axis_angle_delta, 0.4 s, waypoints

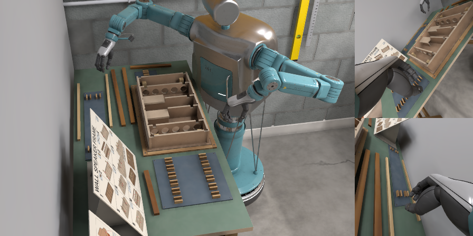R 501 -399 119, 13 -2 -99, 96 23 13, 20, tips 15 29 125, 21 64 126, 4 64 125. L 422 333 174, 0 0 -100, -64 77 0, 22, tips 15 -28 125, 21 -65 126, 4 -65 125. Base. Camera 1522 1116 1197, -56 -56 -61, -71 70 1

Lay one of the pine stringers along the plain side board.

right position: 5.4 -4.7 -3.5; rotation: 0.01 -0.23 -0.97 26.1; gripper: 2.1; thumb: 0.0 0.0 0.0; index: 0.0 0.0 0.0; middle: 0.0 0.0 0.0
left position: 0.0 0.0 0.0; gripper: 2.2; thumb: 0.0 0.0 0.0; index: 0.0 -0.1 0.0; middle: 0.0 0.0 0.0
